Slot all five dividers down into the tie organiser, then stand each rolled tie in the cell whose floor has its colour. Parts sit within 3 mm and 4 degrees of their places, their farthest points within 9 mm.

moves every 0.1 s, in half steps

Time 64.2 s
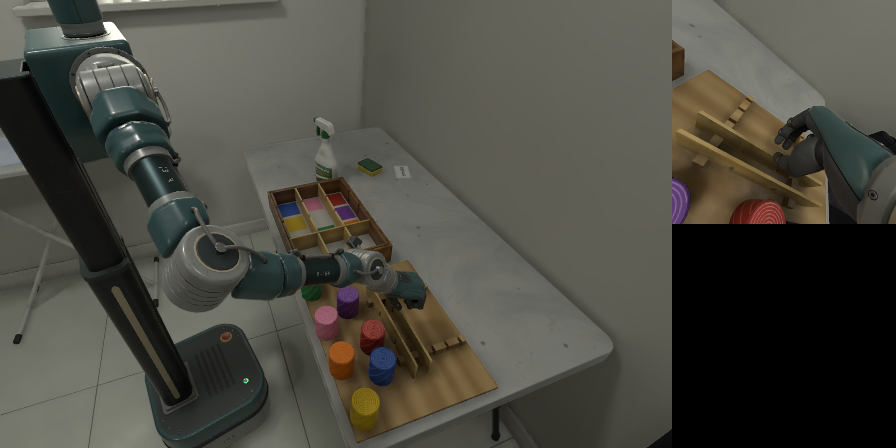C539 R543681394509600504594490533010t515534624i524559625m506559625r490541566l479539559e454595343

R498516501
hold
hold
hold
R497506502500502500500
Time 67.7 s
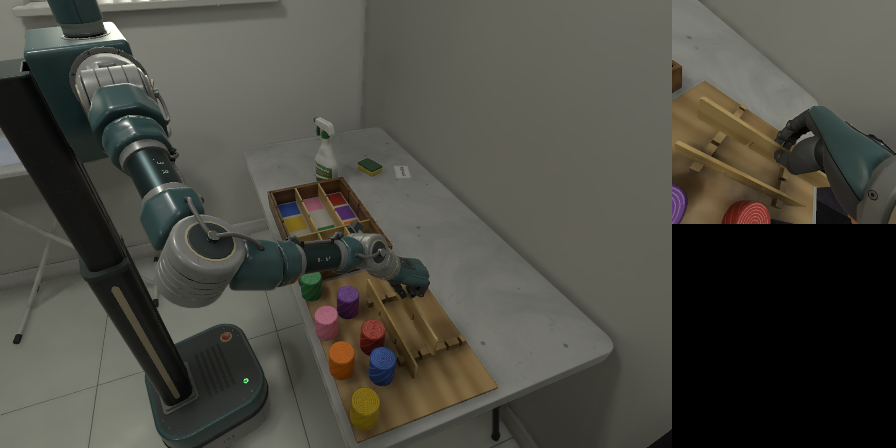C539 R543669394509600503594490533001t515538624i524554625m506554625r490541557l478541552e455589339

R496494500r500501499l500501499
hold
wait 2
R493490508501498497500
R488484516499492498500
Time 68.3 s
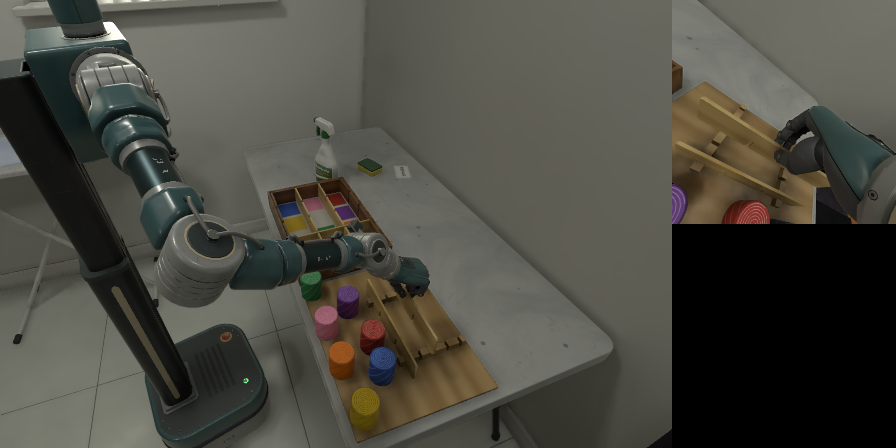C539 R543669394509600503594490533001t515538624i524554625m506554625r490542556l478542551e455588339

R479480535500484500500
R469480554500476500500
R458486577500468500500
R453488587500462500500
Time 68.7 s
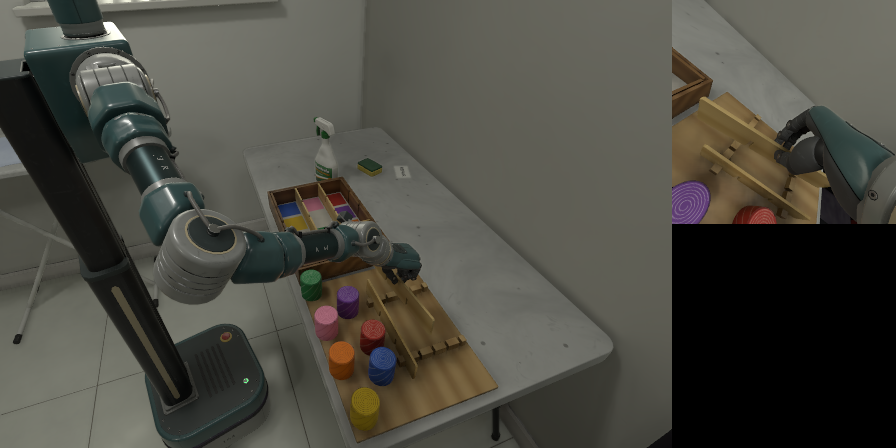C539 R537665404509599505588490547001t515538624i524554625m506554625r490542556l478542551e456586339

R449490593500458500500
R449492593500458500500
R449494593500458500500
R449496593500458500500
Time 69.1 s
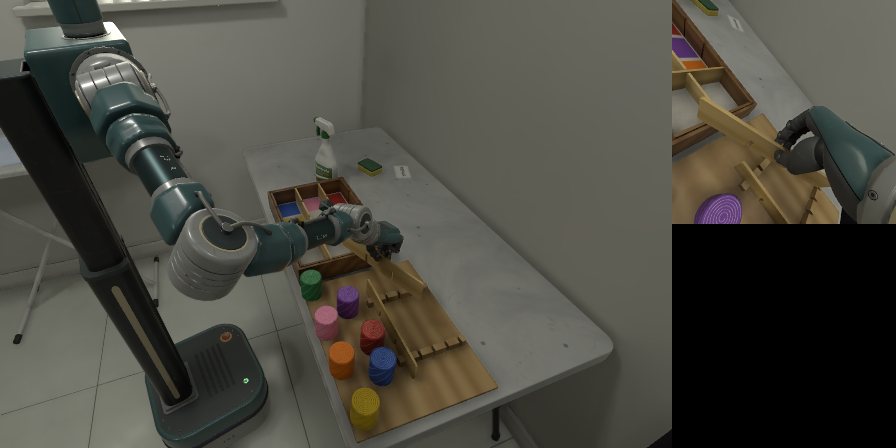C539 R528664422508599507571490570001t515538624i524554625m506554625r490542556l478542551e459588342

R448496591498458501500
R448496594499458503500
R449496593501460502500
R449498593500460500500
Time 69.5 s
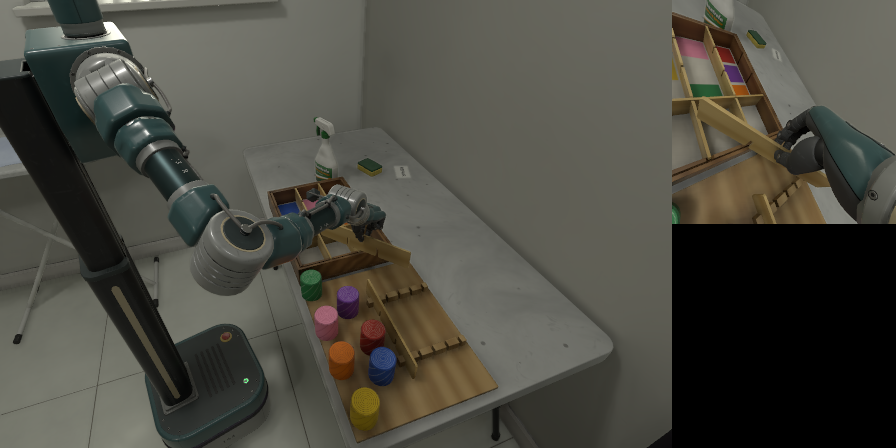C539 R518663441505600508548491587001t515538624i524554625m506554625r490542556l478542551e463594349

R448500591500458500500
R449500593500458500500
R451500592500458500500
R449500593500458500500
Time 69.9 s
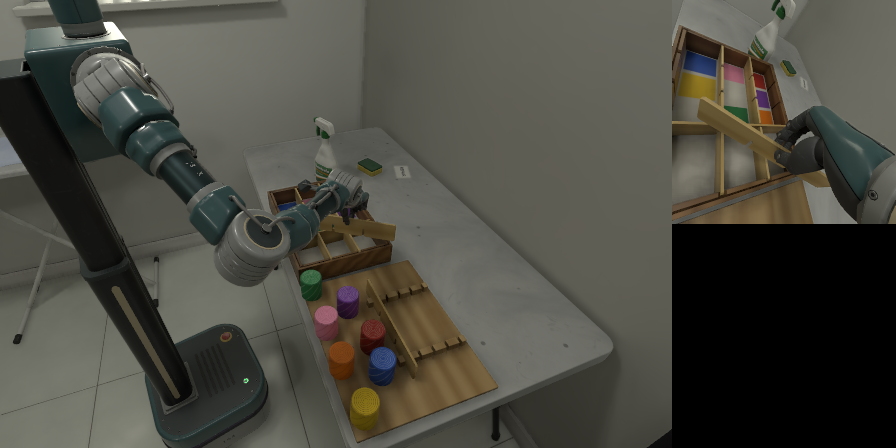C539 R509664459503600508521491597001t515538624i524554625m506554625r490542556l478542551e468602360

R449502593500458500500
R449504593500460500500
R450504590500460500500
R451504588500460500500
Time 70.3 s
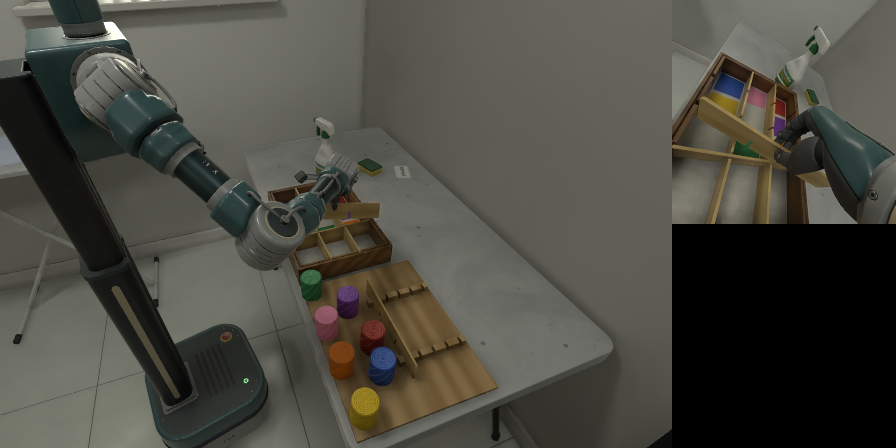C539 R499665478500600509493491599001t515538624i524554625m506554625r490542556l478542551e472608375

R455508583499464498500
R459512574499468498500e514514577
R466518558500474500500e509510564
R476520543500480500500
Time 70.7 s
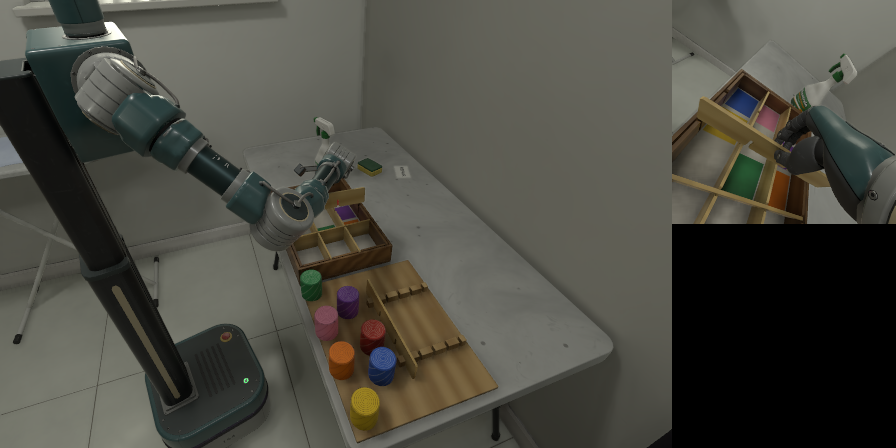C539 R491667493499600508470492595001t515538624i524554625m506554625r490542556l478542551e475611391

R484522525500488500500
R490522510
R496514500
hold
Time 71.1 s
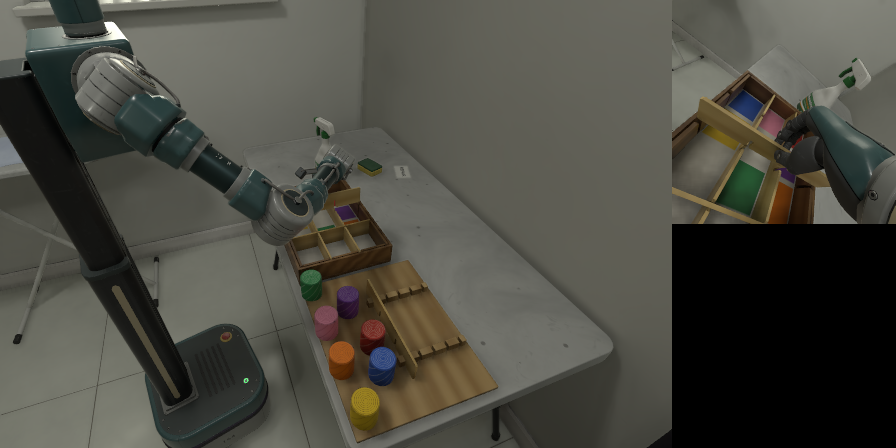C539 R489672496498600508465492593001t515538624i524554625m506554625r490542556l478542551e474613395

hold
R498498501
hold
R498500501
R498506501
R499510503
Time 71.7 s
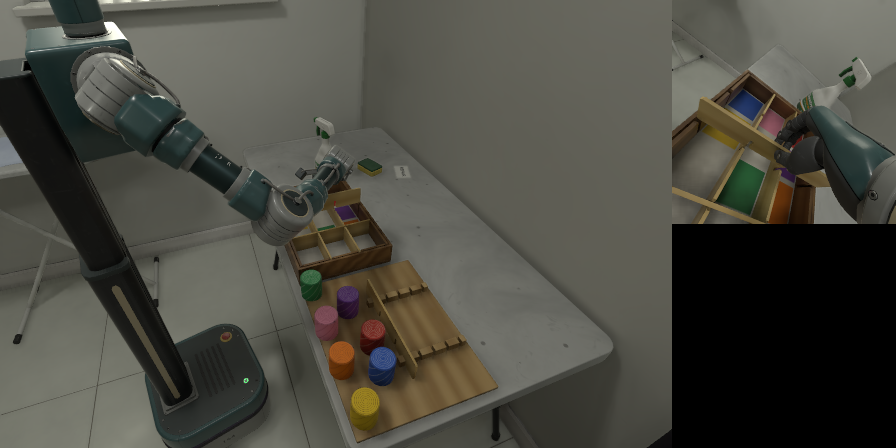C539 R490672496498600508465492593001t515538624i524554625m506554625r490542556l478542551e474613395

R497512502498500501500
R497514502
R497516499
R497516499
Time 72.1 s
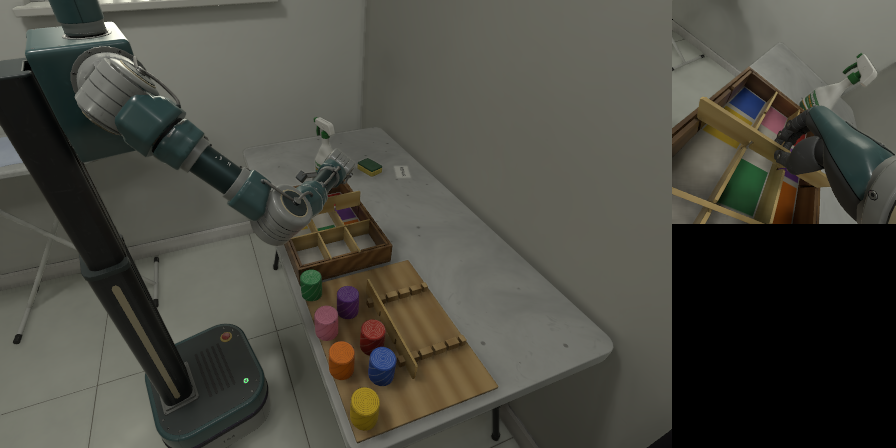C539 R490675496498600507465493593001t515538624i524554625m506554625r490542556l478542551e473614396

R498512501
R498512501
R497510499
R497508499500500500500
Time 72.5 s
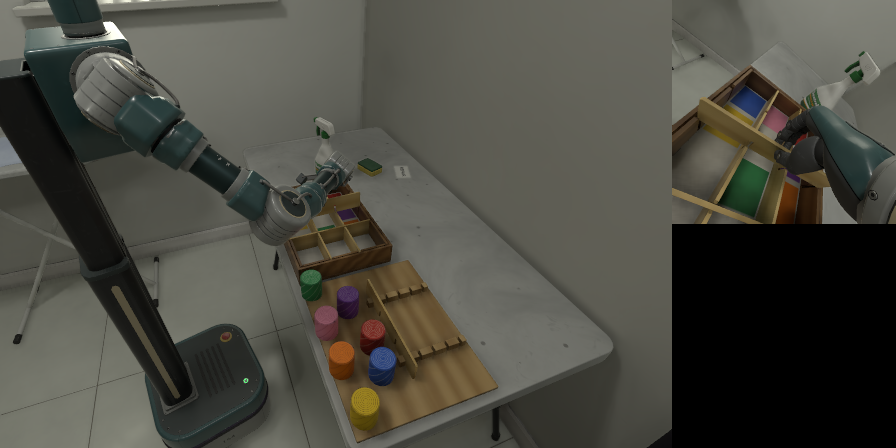C539 R490677496498600507465492593001t515538624i524554625m506554625r490542556l478542551e472615397

R497504499
hold
Rt501515495i498492497m500493497r500501500
R495504498500500500500t502525489i497487495m499488494l501500501
R493504495501500502500t504532484i496484493m499485492
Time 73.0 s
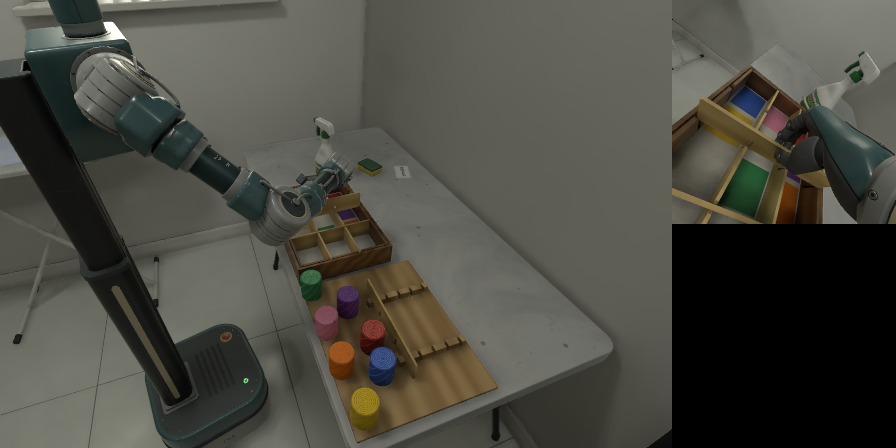C539 R490677496498600508465492593000t515539624i524554625m506554625r490543556l478542551e472615397

R493506495i496484492m499485491
R495510498499500503500t505532484i497483492m500484491
R501512502l500500499
R505514502
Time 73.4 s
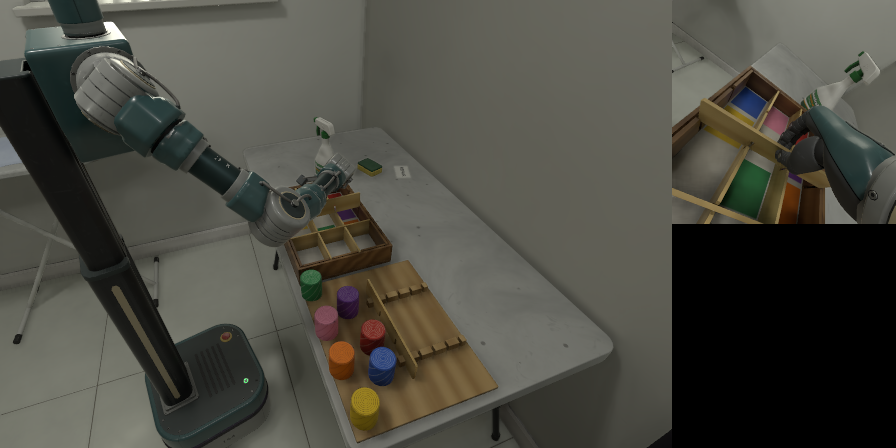C539 R489678496496600508465491593000t514539624i519554625m506554625r490543556l479542551e472616397

R506512503
R505512502
R500512500
R495512498
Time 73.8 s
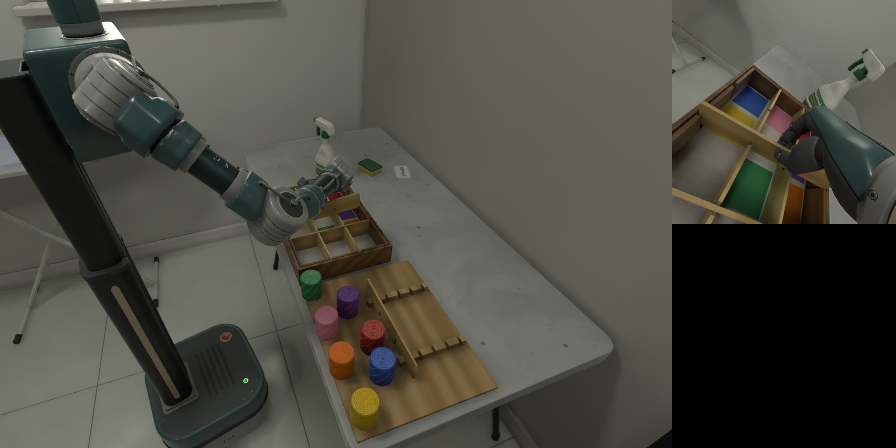C539 R489680496496600508465491593000t515539624i519554625m506553625r490543556l478542551e471616398

R495512498t503532484i501483492m499485492
R497514499
R504516500
R510516501
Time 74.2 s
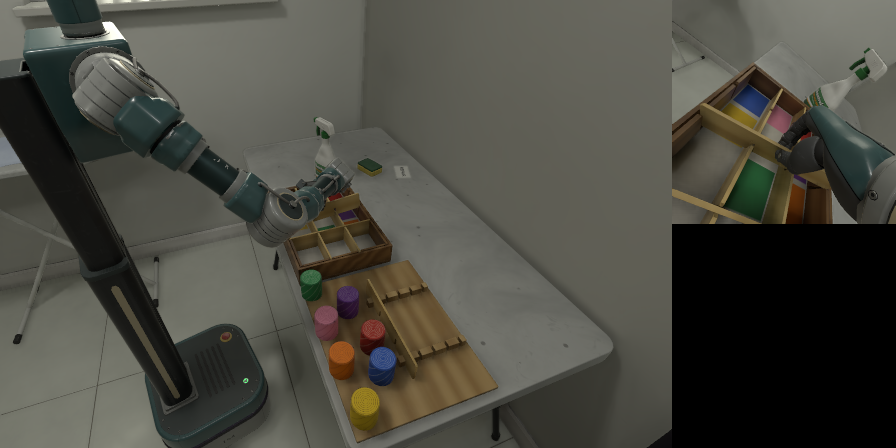C539 R489681496496600508465491593000t514539624i517554625m505553625r490543556l478542551e471617398

R511518503t503532484i502482492
R510520501
R502522499
R493524495t499531484i495487494
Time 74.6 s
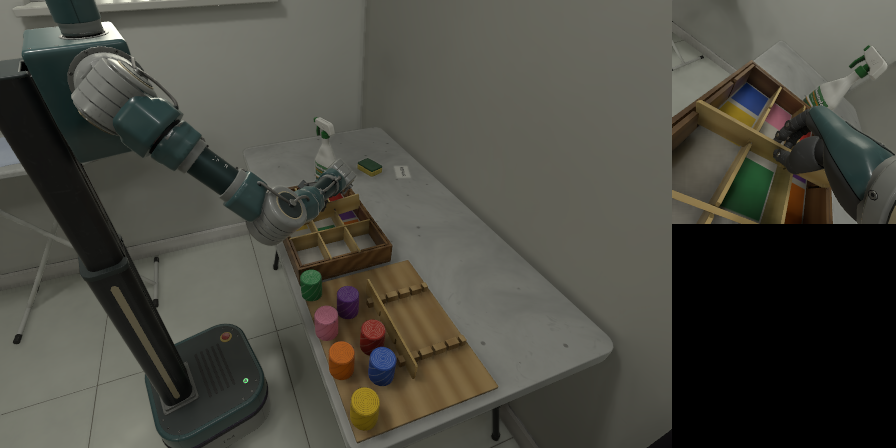C539 R490682497496600509465491593000t517539624i527553625m505553625r490543556l478542551e471617399

R489528493t503533483i493486493m500485491
R493532495
R499532498
R504534500
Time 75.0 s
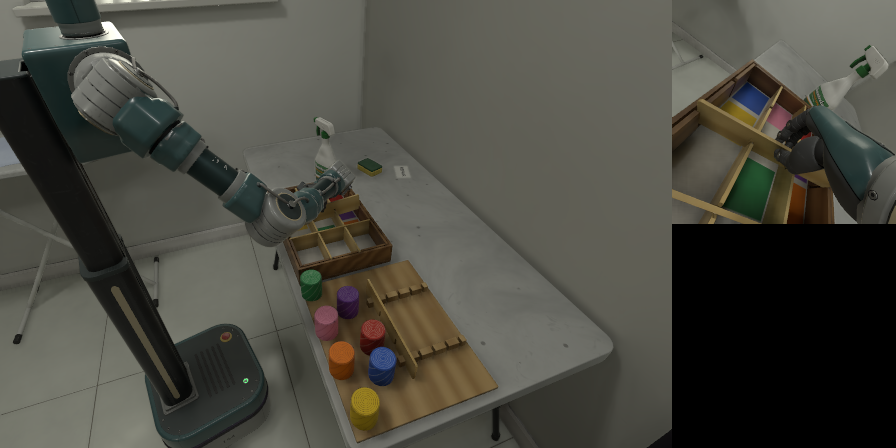C539 R490683496496600509465490593000t516540624i524554625m504554624r490543556l478542551e470618399

R504538500
R503540501
R495532496
R488528495
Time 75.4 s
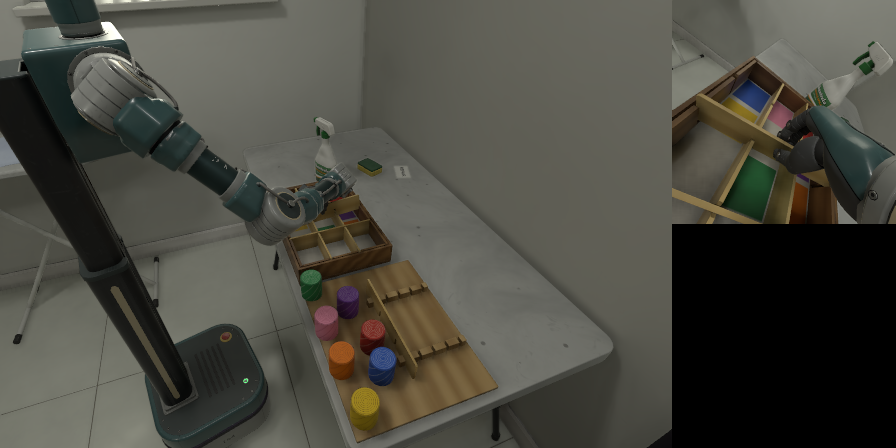C539 R490685497496600509465490593000t517540624i524554625m504554624r490543556l478542551e470618401

R488530495
R488532495
R494534497
R496536498
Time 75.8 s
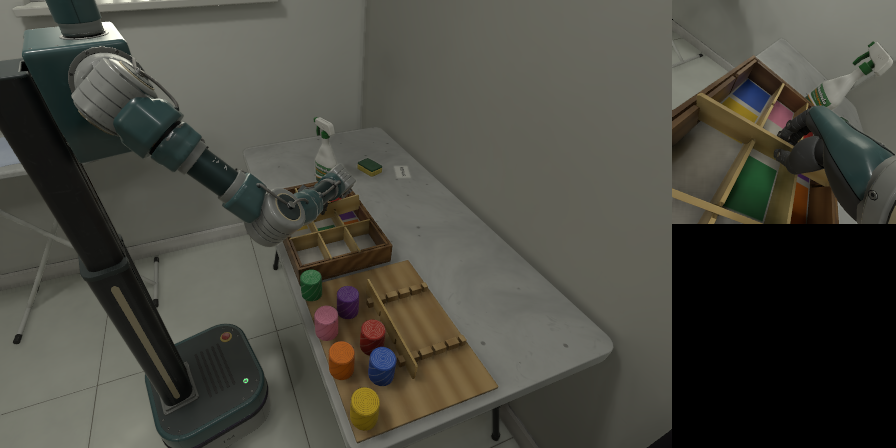C539 R490685496497600509465490593000t516540624i524554625m504554624r490543556l478542551e470618400

R496536498
R495532498
R495532498
hold
hold
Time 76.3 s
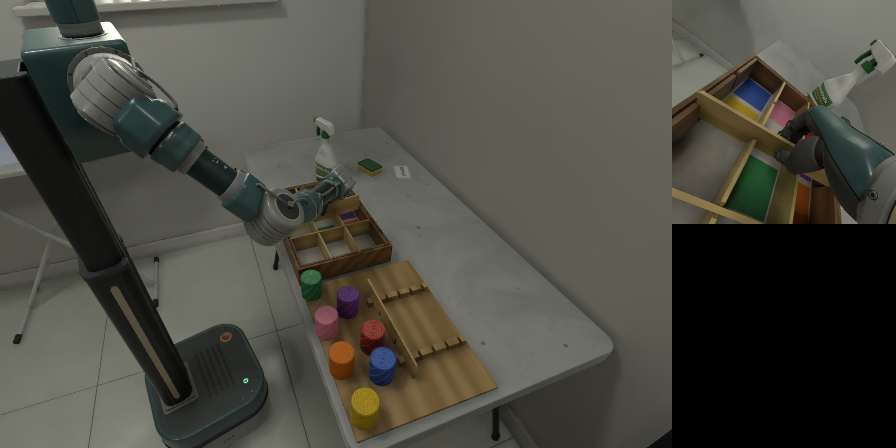C539 R490686497497600509465490593000t516540624i524554625m504553624r490543556l478542551e469619401

R493518495500500504500
R492508493504500507500
R493510495502500508500
R491516496499500510500
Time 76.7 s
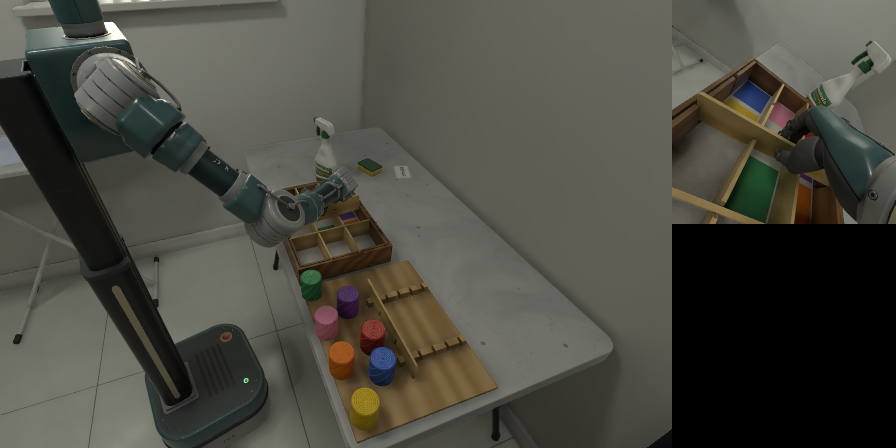C539 R490686496493599511466487593000t516540624i524554625m504554624r490543556l478542551e469619400

R491522496496500509500
R492526498496500509500
R499528498495500507500
R504532500
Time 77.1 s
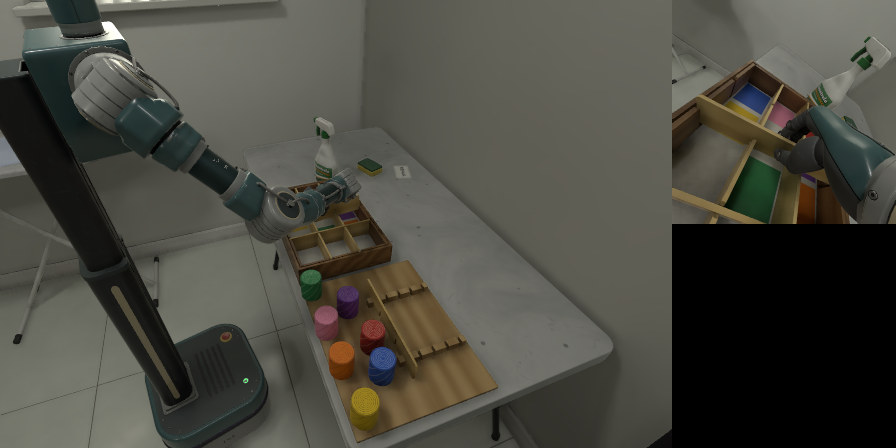C539 R490687496487599509466487593000t517540624i524554625m504554624r490543556l478542551e469619403

R504536500
R502536499
R494524497
R486514496
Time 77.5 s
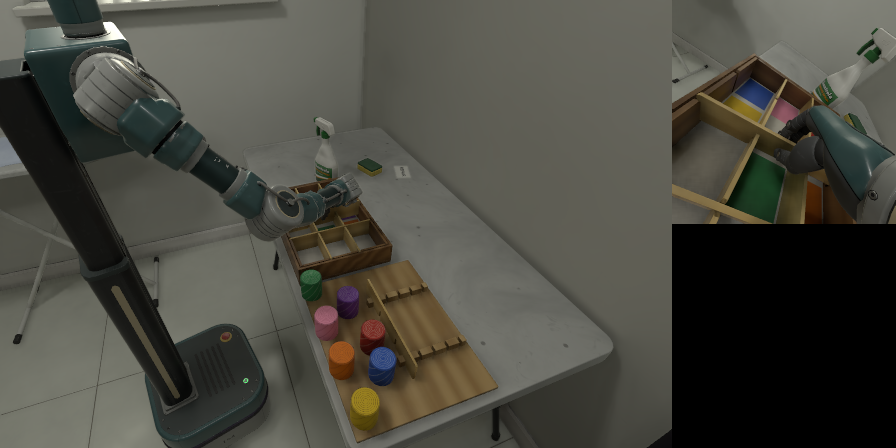C539 R491691496487599509466488593000t516540624i524554625m504554625r490543556l478542551e468620405

R485514494
R488518495
R495520498
R497520499
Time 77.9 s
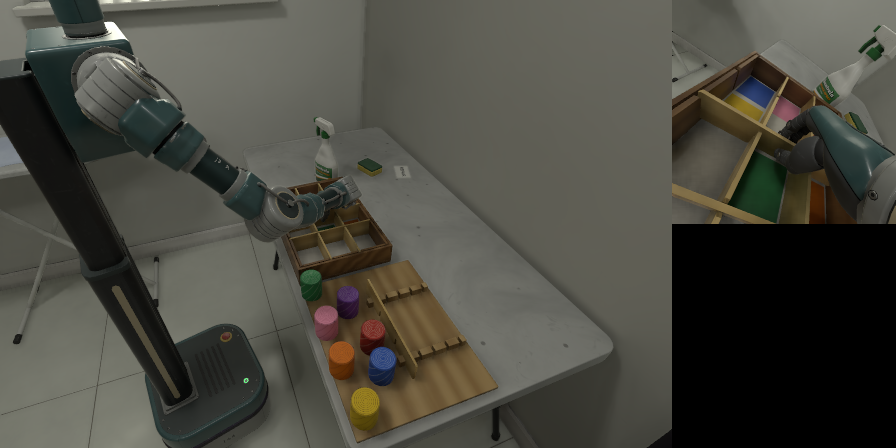C539 R491693496487599509467488593000t516540624i524554625m504554625r490543556l478542551e468621405

R497520499
R495518498
hold
hold
Rt503524489i497487495m501487493
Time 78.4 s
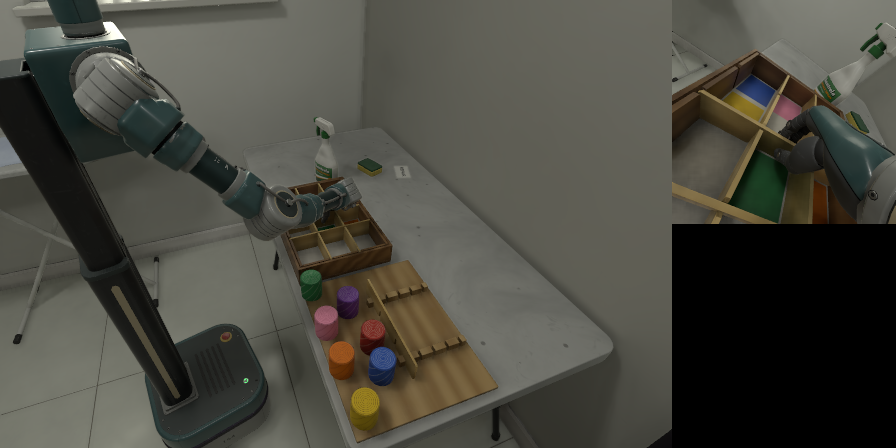C539 R491694496487599509467487593000t516540624i524554625m504554625r490543556l478542551e467621407

Rt501509497i499496498m501495498
Rt500499500i500501500m499500500
R492512498t499499500i500501500m499501500
Rt500499500i500502500m499502500
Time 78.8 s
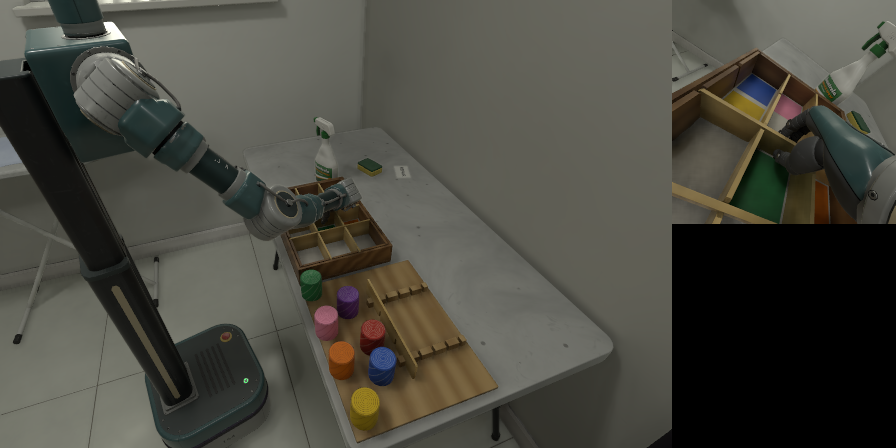C539 R490695496487599508466488593003t516538624i524556625m504556625r490543556l478542551e467621407

Rt500499500i500502500m500502500
Rt500499500i500502500m499502500
Rt500499499
hold
hold
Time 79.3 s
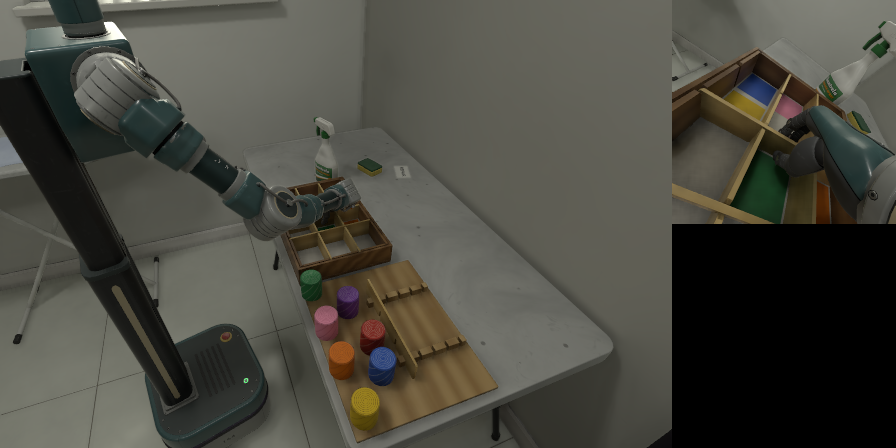C539 R490695496488599509466488593007t516536623i524558625m503558625r490543556l478542551e467621407

hold
hold
R496490498
R496474498e513490483
R499444498t500500501i500501500m501500500r500499502l500499501e521482472
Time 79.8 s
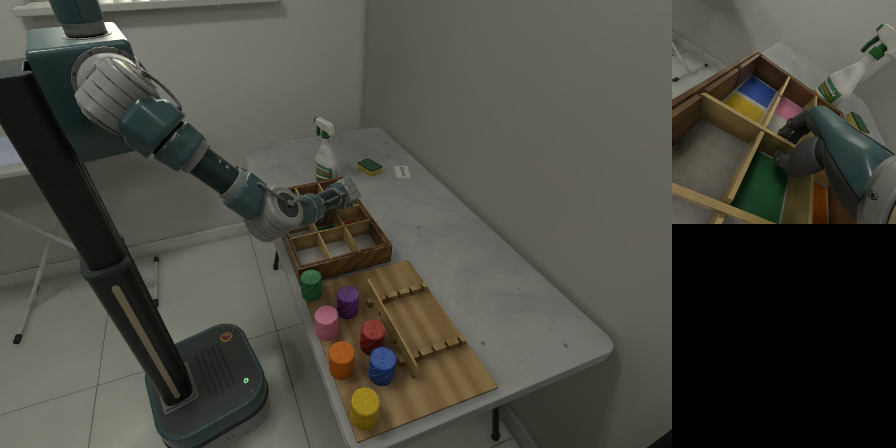C539 R490692496487599508466488593007t516536623i524558625m503558625r490543556l478542551e468621405

R501420497500502500500t499499501m502501500r500497504l500498505e525474463
R508410482500510500500i499501500r500498506l500499504
R515416462499518498500l500499503
R524434433499528498500m501501500l501498503
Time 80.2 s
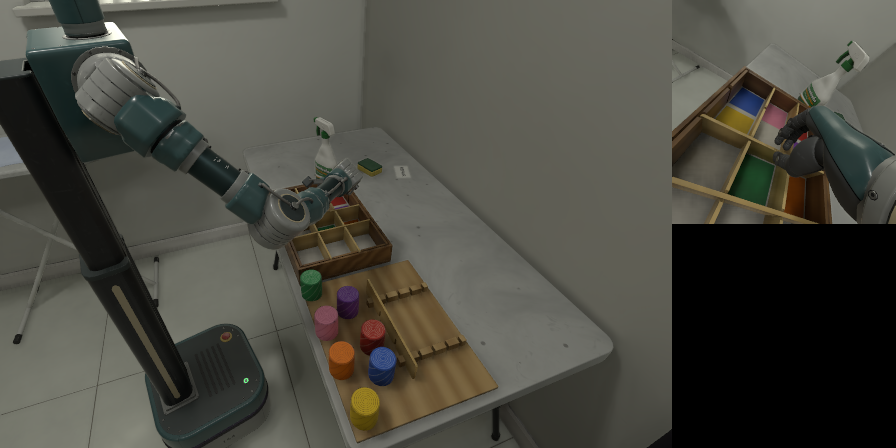C539 R493676491489599509474488596009t516535624i524559625m505559625r490541562l478540555e472615394

R531452416499536498500r500500502
R536472406499540498500r500500502l501499503
R536484406499542498500r500500502
R536494406499542498500t500499500r500500502
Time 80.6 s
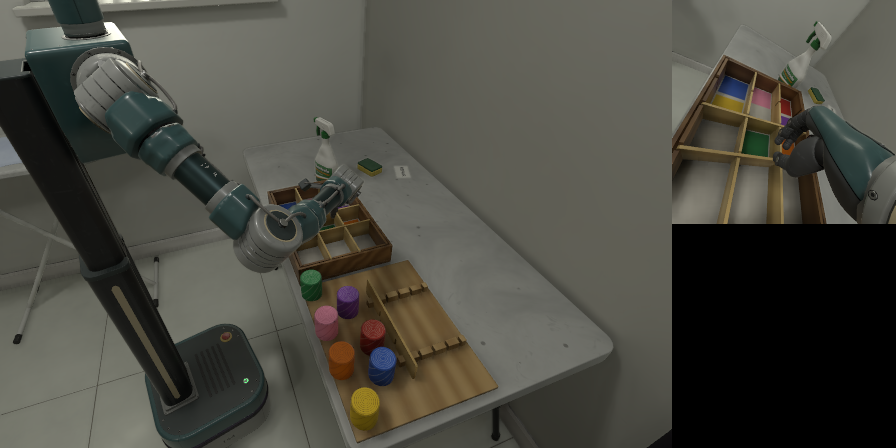C539 R500670472493599511502489599009t515535624i523559625m506559625r490540564l479538558e470610374

R536496406499542498500r500500502l500501501
R536496406498540497500e480456420
R536496406498540497500
R535498404498542497500l500500501
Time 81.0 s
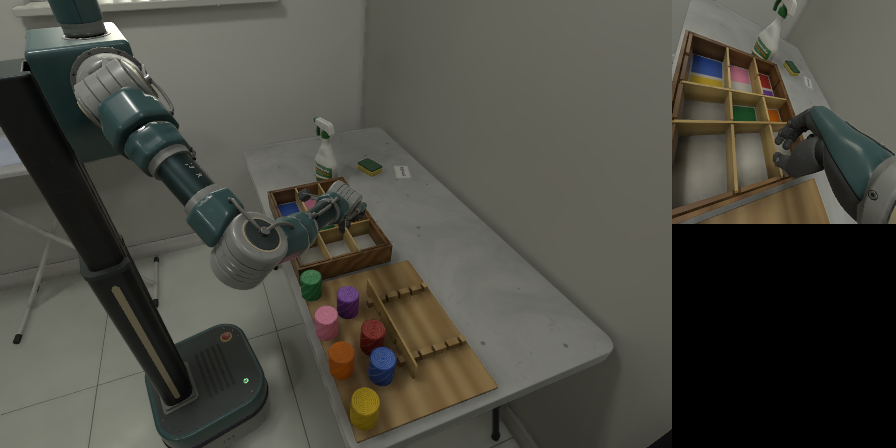C539 R508670453498599512529489595010t515534624i523559625m506559625r490540566l479539559e466602358

R535500404499542498500
R536498406499542498500
R536500406498542497500
R535500407496542498500
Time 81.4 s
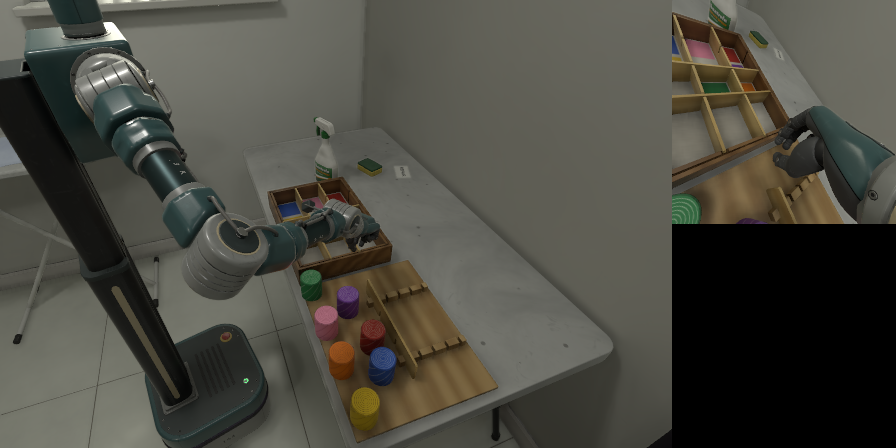C539 R516670434503599511555489583010t515534624i523559625m506559625r490540566l479539560e461593346

R535502407496542498500
R536502406497542499500
R536504406497542499500
R536504406498542497500
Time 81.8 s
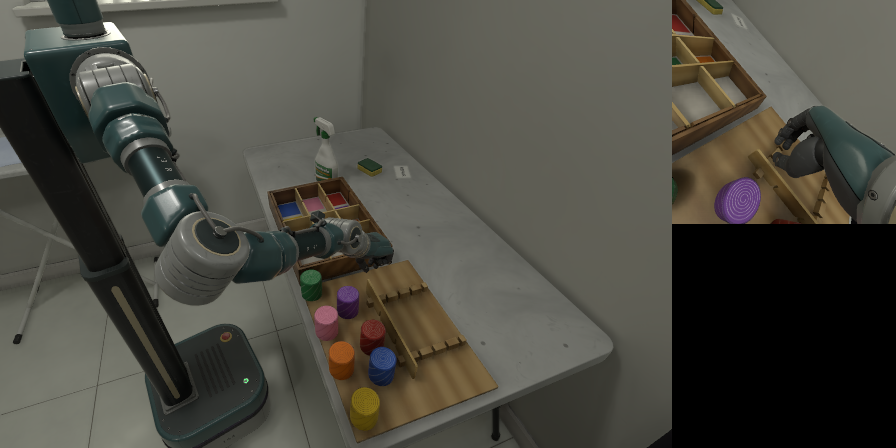C539 R523670417505599509574490566010t515534624i523559625m506559625r490540566l479539560e456587340

R535506407496542498500
R534512410496540498500
R532520415497538499500
R525534431499532498500
